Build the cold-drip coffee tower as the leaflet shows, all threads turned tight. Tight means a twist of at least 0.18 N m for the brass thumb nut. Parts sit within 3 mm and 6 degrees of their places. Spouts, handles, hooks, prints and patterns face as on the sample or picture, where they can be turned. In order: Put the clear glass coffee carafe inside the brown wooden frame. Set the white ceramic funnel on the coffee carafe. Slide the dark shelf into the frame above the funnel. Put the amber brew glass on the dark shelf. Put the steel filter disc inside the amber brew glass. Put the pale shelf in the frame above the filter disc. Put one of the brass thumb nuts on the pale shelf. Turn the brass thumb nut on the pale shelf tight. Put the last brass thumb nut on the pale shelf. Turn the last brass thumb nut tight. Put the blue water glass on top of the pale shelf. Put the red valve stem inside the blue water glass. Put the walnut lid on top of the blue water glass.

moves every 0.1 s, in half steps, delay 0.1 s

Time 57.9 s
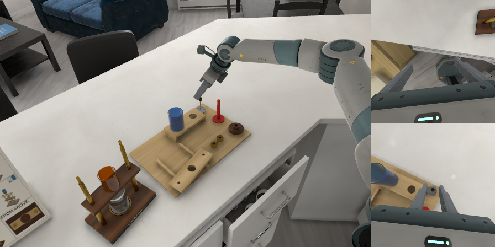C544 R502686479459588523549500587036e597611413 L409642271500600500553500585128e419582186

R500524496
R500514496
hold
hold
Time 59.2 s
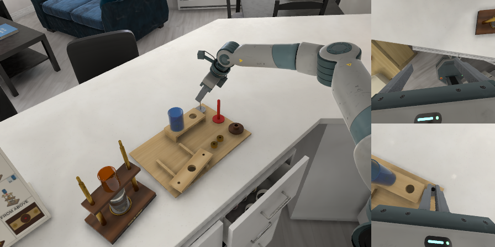C544 R502689479459588523549500587012e597612413 L409642271500600500553500585128e419582186

R493386464500494500500e516458499 Le498504504
R490372440500488500500
R487372417500484500500
R480384393500478500500
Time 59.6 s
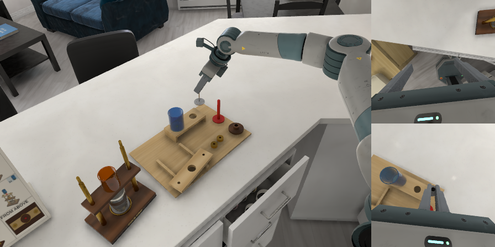C544 R501673474458588522546500589012e600607413 L409642271500600500553500585128e419582186

R476396377500474500500
R473412363500472500500
R471424355498470500500
R471434347498468500500
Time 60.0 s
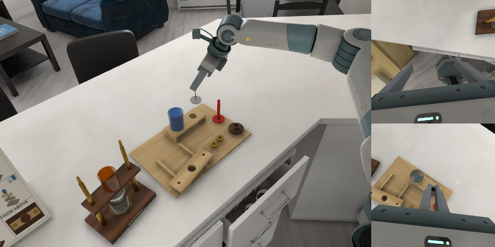C544 R497657456455588517534499594012e606603412 L409642271500600500553500585128e419582186

R471444343498466498500e500478498
R470452339498466500500
R468460339498466500500
R464464337498466500500
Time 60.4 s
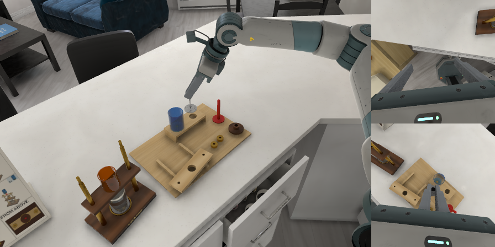C544 R492649433454588509518499598012e607600411 L409642271500600500553500585128e419583186

R457468340498468500500
R449470342500468500500
R439472346500470500500e424470507
R429474351500470500500
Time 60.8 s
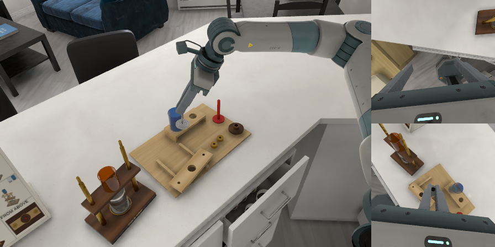C544 R484644406453588500499499600012e600597412 L409642271500600500553500585128e419583187

R419476357498472500500
R409480367498476500500
R398484376498478500500
R386488388500482500500e354472487
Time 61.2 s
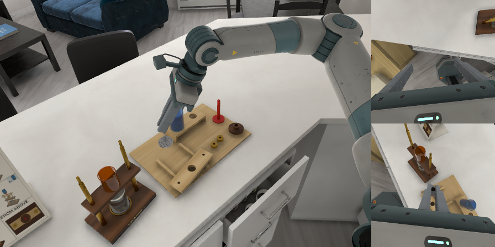C544 R471641385454588493485500599012e583592413 L409642271500600500553500585128e419582187

R375490400500484500500e347474479
R367494413500488502500e347478471
R366498425500490502500e351486465
R380502442
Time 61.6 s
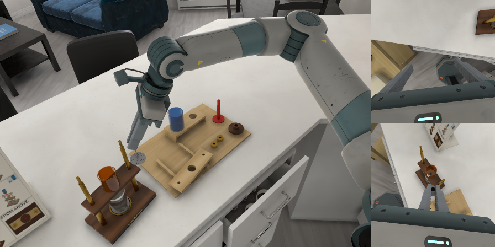C544 R451640371455589489478500597012e560588409 L409642271500600500553500585128e419582186

R399502459
R425502473
R447500484
R468498491
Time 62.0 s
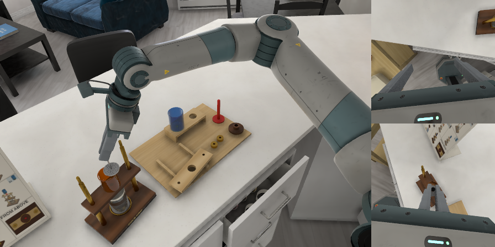C544 R437641366455589489476500597012e546587405 L408642271500600500553500585128e419582186

hold
R496498498
hold
hold
hold
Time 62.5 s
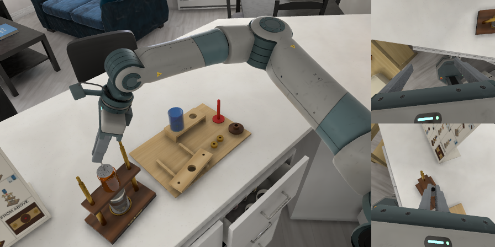C544 R434641365454588489476500597012e544588404 L409642271500600500553500585128e419582186

hold
R504498500
R506500502
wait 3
R502498500
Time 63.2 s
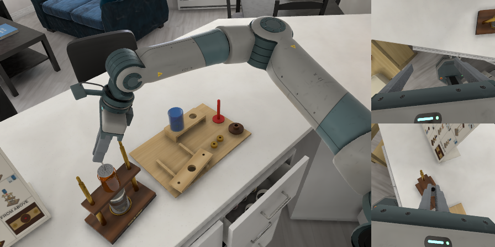C544 R435641366454588489476500597012e545588404 L409642271500600500553500585128e419582186

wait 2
R502502498
R502510500
R502518500
R502528500
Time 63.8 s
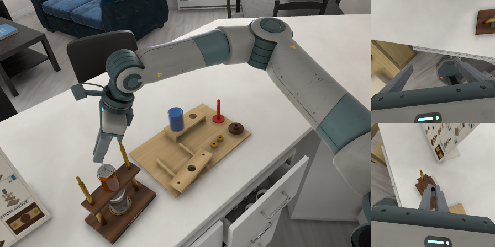C544 R435642366454588489476500597012e545588404 L409642271500600500553500585128e419582186

R502546498
R502562498
R502568498
R504564498
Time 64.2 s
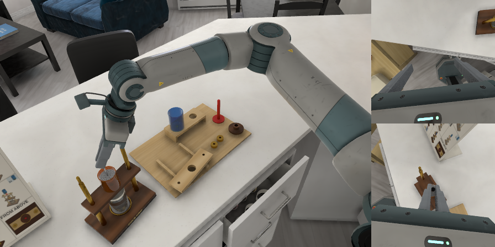C544 R434650366454588489476500597012e545593405 L409642271500600500553500585128e419582186

R504546500
R502528500
R502512500
R502504498
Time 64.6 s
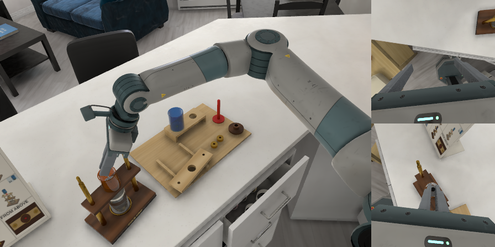C544 R435657366454588489476500597012e545596405 L409642271500600500553500585128e419582186

hold
hold
hold
R502500498500498500510
hold
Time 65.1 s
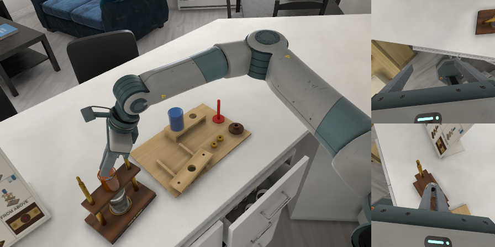C544 R435657366454588489476500597020e545596405 L409642271500600500553500585128e419582186

hold
R502496500500500500500
R504494500e498490498
R508476498e500484498
R520458499
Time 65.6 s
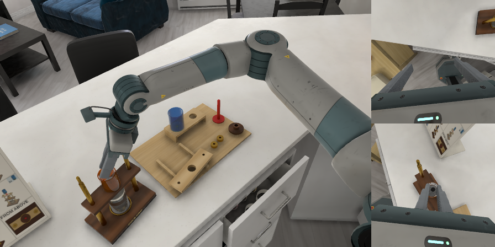C544 R435657366455588489476500597022e545596405 L409642271500600500553500585128e419582186

R554446496
R592448495
R626472504502494496500
R642504517502486490540
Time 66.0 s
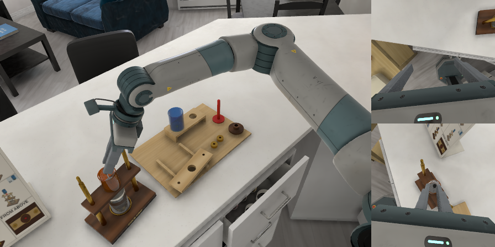C544 R443650365454588489476500597022e554592408 L408642271500600500553500585128e419582186

R641542535505474482540e595516525
R630570551507464474540
R614588560511458470500
R600594565513456470500
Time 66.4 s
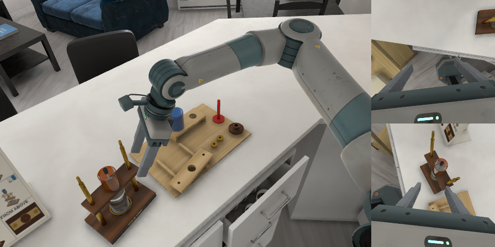C544 R463655371464592486463499593076e568595412 L409642271500600500553500585128e419582186

R590596567515456470500
R584596571517456473500
R580598573519456473500
R577600575521456475500e504524502
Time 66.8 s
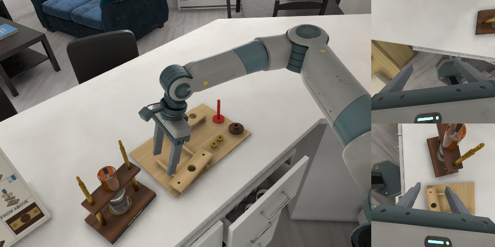C544 R477671382481597487442500582076e572600413 L409642271500600500553500585128e419582186

R575600575521458477500
R572598571521460479500
R560586560519468483500
R547570544514476488500
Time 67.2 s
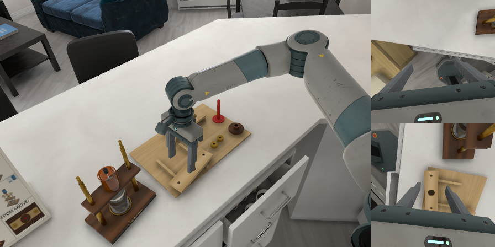C544 R488686393495600495426500567076e574604413 L409642271500600500553500585128e419582186

R531548527508486492500
R520530515
hold
R506506502502498500500
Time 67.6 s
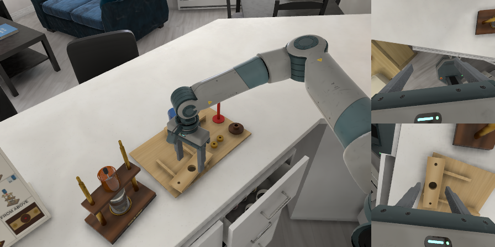C544 R493694398500600499420500560076e575607414 L409642271500600500553500585128e419582186

hold
hold
hold
hold
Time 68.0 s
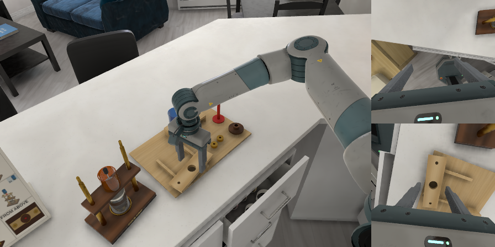C544 R493695398500600500420500560076e575607414 L409642271500600500553500585128e419582186

hold
R500498496
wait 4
R500514498
R500528498
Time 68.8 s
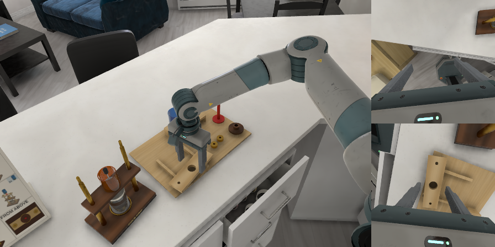C544 R493695398500600500420500560076e575607414 L409642271500600500553500585128e419582186

R502538498
R502536498
R502526498
hold
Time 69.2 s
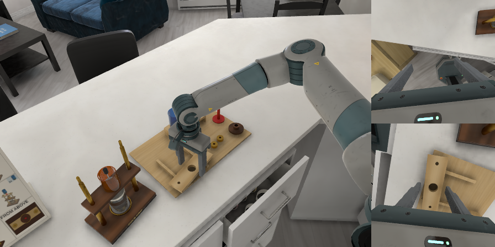C544 R493701398500600500420500560076e574610413 L409642271500600500553500585128e419582186

R500506498
hold
R502500498
hold
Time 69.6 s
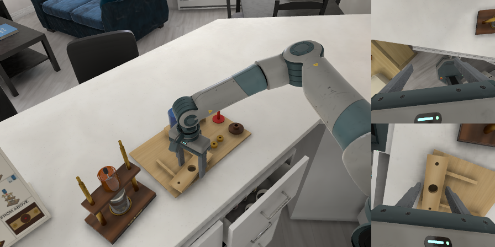C544 R493702398500600500420500560076e574610413 L409642271500600500553500585128e419582186

R502498498500500500473
hold
hold
hold
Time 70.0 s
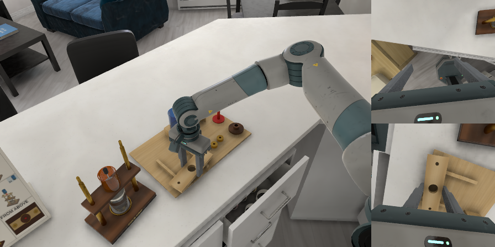C544 R493702398500600500420500560055e574610413 L409642271500600500553500585128e419582186

R500486496
R500466496500500500492
R490434490
R479400481e482456497
R465374471e466444495
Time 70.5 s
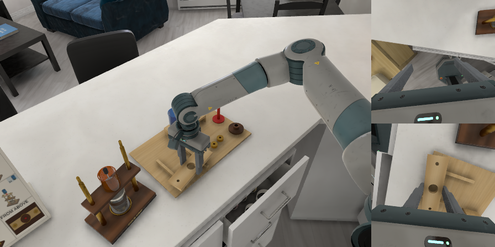C544 R492695397500600500420500560055e574607413 L409642271500600500553500585128e419582186

R453360462e452436490
R446358454e440432486
R440358452500498498500
R436358448
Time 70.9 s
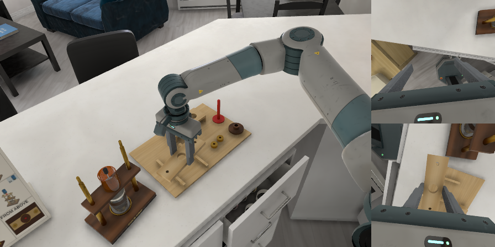C544 R484674391500600500420500560055e566597412 L409642271500600500553500585128e419582186

R434362446
R430366442
R426370439e415432461
R416380433e406434453
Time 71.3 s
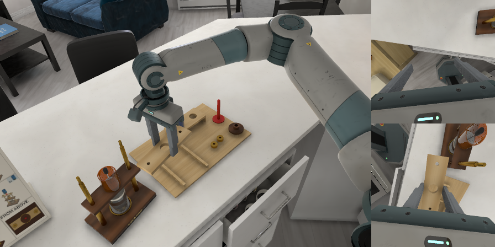C544 R474655384500600500419500559055e558589409 L409642271500600500553500585128e419582186

R408392427e398438444
R399414418e386450436
R391440412e382464430
R395468416
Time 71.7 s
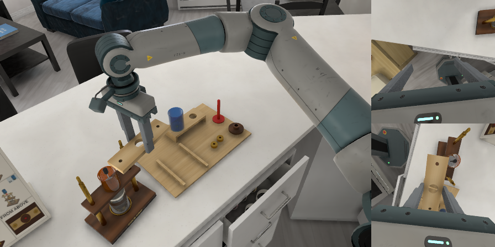C544 R460640373501600500419501559055e543579401 L409642271500600500553500585128e419582186

R410490427
R432504446
R455508464
R475508479
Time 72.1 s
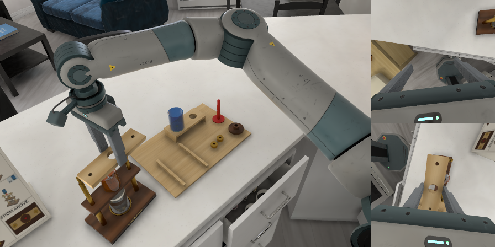C544 R446638362501600500419501559055e527577391 L408642270500600500553500585128e419582186

R490504490
R498502494500498502500
hold
hold
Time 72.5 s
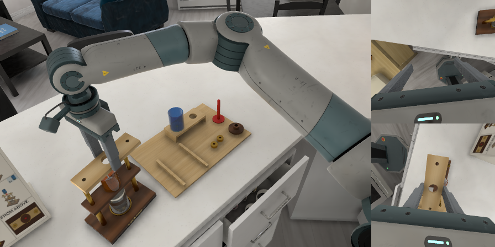C544 R443639360500600500419500559055e524577389 L409642271500600500553500585128e419582186

R504498500
hold
hold
hold
R506498502
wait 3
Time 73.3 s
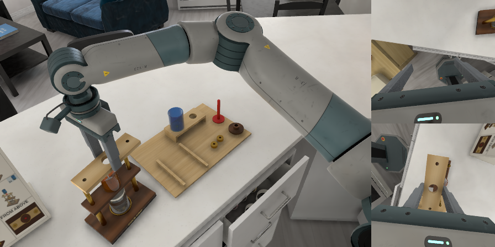C544 R444639360500600500419500559055e524577389 L408642271500600500553500585128e419582186

hold
R488498512
R473498523
R461500531
R457502533500502500500
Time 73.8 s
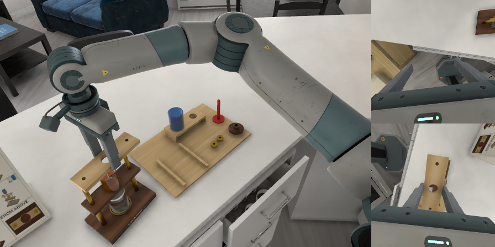C544 R442639362500600500419500558055e523578389 L409642271500600500553500585128e419582186

R469504523
R484506513
R496504506
hold
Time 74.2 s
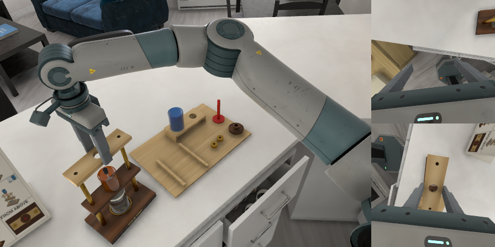C544 R436640366501600500419501559055e519579386 L408642271500600500553500585128e419582186

hold
hold
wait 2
R502502498
R502508498
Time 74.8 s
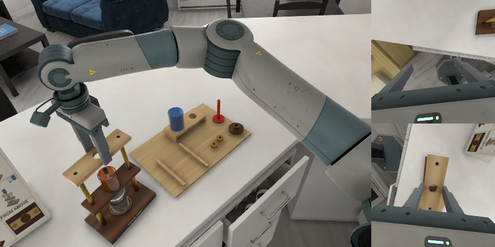C544 R436640366500600500419500559055e519580386 L408642271500600500553500585128e419582186

R502514498
R502520500
R504528500
R504536500
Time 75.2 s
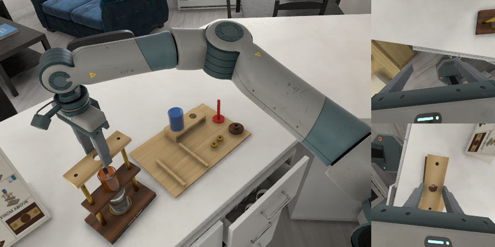C544 R436643366500600500419500559055e519581387 L409642271500600500553500585128e419582186

R504532500
R502522500
hold
R504504500
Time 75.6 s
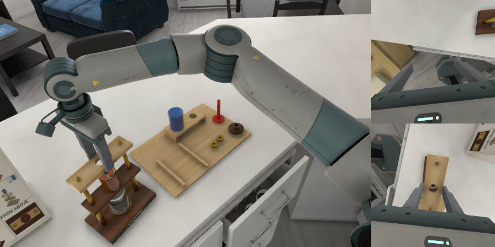C544 R436648366500600500419500559055e519584387 L408642271500600500553500585128e419582186

hold
hold
R504502500500500500515
hold
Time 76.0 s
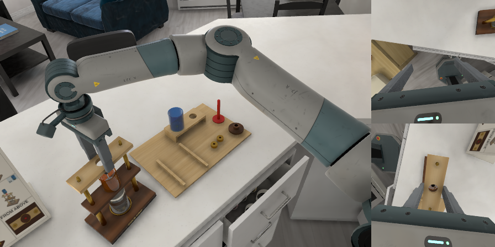C544 R436648366500600500419500559055e519584387 L409642270500600500553500585128e419582186

hold
hold
R504494500
R506476500
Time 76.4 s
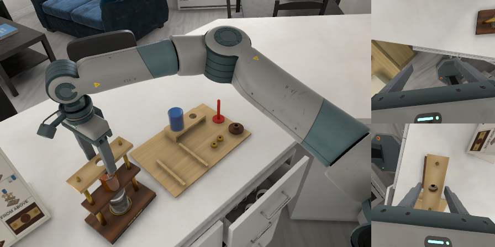C544 R436648366500600500419500559070e519584388 L408642271500600500553500585128e419582186

R510454504
R525424517
R547408534e538454513
R576422557e567462536
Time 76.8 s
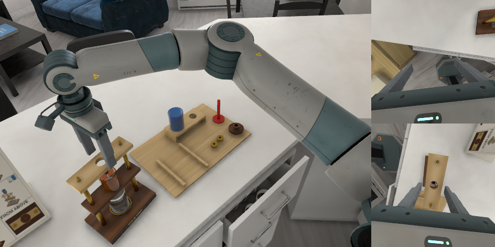C544 R437642367500600500419500559070e520581388 L408642271500600500553500585128e419582186

R602456574e590480555
R615500586e606508568
R619536590500498500476e610526570
R615562588
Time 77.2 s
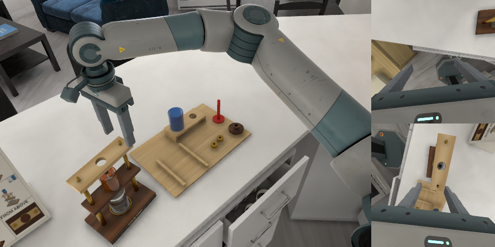C544 R454636380499600500419499559070e537578398 L409642271500600500553500585128e419582186

R611576584
R607584580
R607588578
R603592576
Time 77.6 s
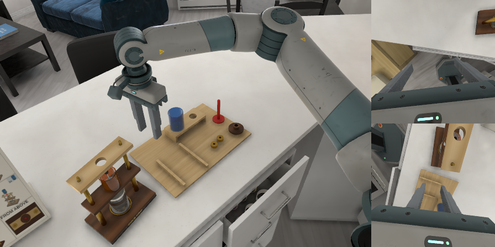C544 R468647391499600500419499558046e551583405 L409642271500600500553500585128e419582186

R603596576
R602598574
R600600573e591550521
R600600573
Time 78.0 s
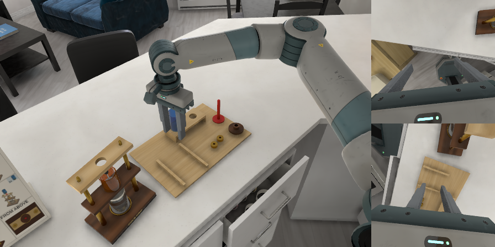C544 R486664405499600500419500558046e571594412 L409642271500600500553500585128e419582186

R598600571
R598600571
R596602569
R594600567
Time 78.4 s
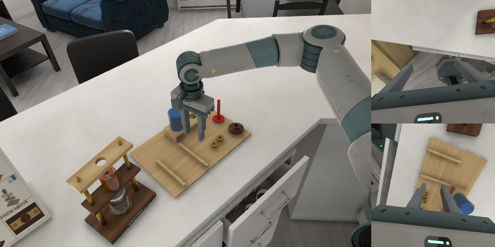C544 R500680416500600500419500558046e586602414 L409642271500600500553500585128e419582186

R586596563
R570582550
R555566538
R535544523
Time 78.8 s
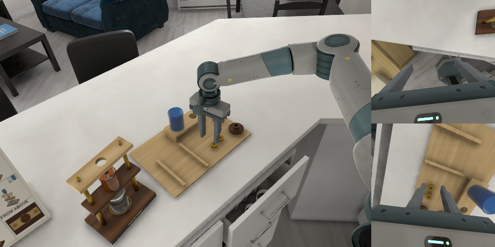C544 R511692424500600500419500558046e594607414 L409642271500600500553500585128e419582186

R522526513
R510512506500498498500
hold
R502500498
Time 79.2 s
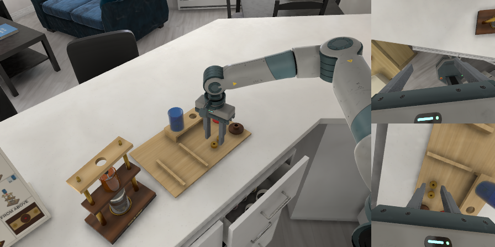C544 R515697427500600500418500558046e596609413 L409642271500600500553500585128e419582186

R502498498500500500500
hold
hold
hold
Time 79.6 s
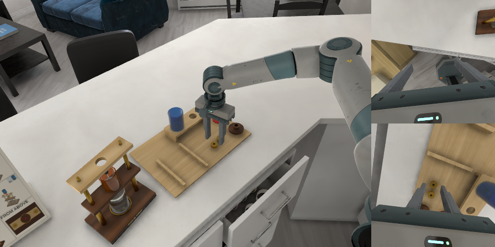C544 R515697427500600500418500558046e597609413 L409642271500600500553500585128e419582186

hold
R498498496
R496496494
hold
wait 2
